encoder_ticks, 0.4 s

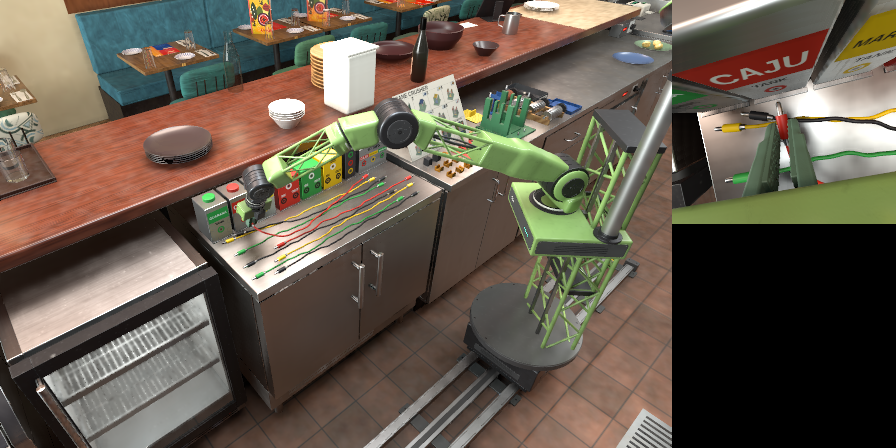R joints -14 64 53 -25 54 72, 1166 188 914, 28 -28 -92, -70 -71 0, 12. Torso joints 656. Base. Camera 756 1445 1913, 6 -79 -61, -100 -8 -1
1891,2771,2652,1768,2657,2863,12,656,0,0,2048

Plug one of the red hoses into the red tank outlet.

1896,2779,2639,1771,2662,2860,0,656,0,0,2048
